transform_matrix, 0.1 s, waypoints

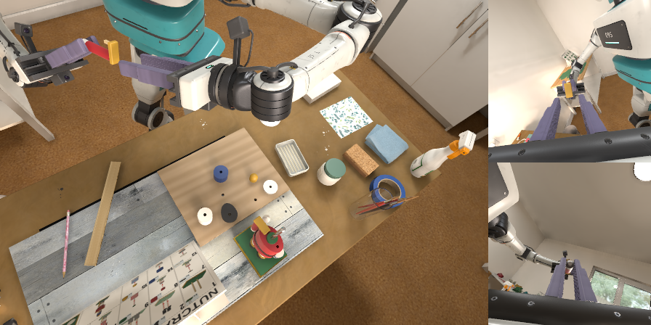R 373 104 413, -16 79 59, 92 -9 38, 16. L 377 226 429, 2 -97 -26, -92 9 -39, 40. Base. Camera 635 518 801, -43 -9 -90, -43 90 11
right matrix: -0.351 0.922 -0.165 0.373 -0.604 -0.088 0.792 0.104 0.716 0.378 0.588 0.413; gripper: 0.016
left matrix: -0.398 -0.917 0.019 0.377 -0.243 0.085 -0.966 0.226 0.885 -0.389 -0.256 0.429; gripper: 0.040
base: 0.000 0.000 0.000

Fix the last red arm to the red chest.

right matrix: -0.354 0.919 -0.171 0.373 -0.601 -0.083 0.795 0.103 0.717 0.385 0.582 0.414; gripper: 0.000
left matrix: -0.394 -0.919 0.018 0.376 -0.247 0.087 -0.965 0.203 0.885 -0.385 -0.262 0.419
